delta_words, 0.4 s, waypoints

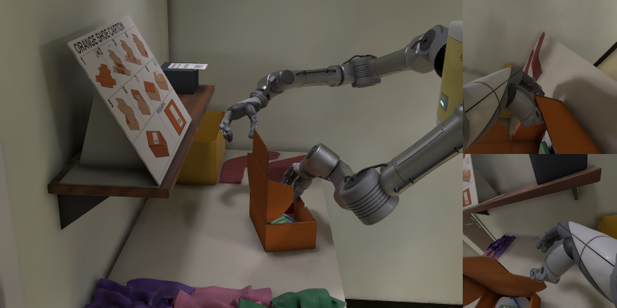R 34 550 1643, 3 62 -79, -100 0 -3, 47, tips 13 19 134, 25 82 135, 6 82 135, -11 84 131. L 193 740 1593, -42 90 13, -4 12 -99, 35, tips 14 -25 134, 25 -77 136, 6 -76 135, -11 -77 131. Base. Camera 803, 0 35 94, 100 -1 0

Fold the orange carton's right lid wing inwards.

R down 1 tipaway 0 open 1t500500500r500501500 L right 0 close 14t501492500i500509500m500508500r500506500
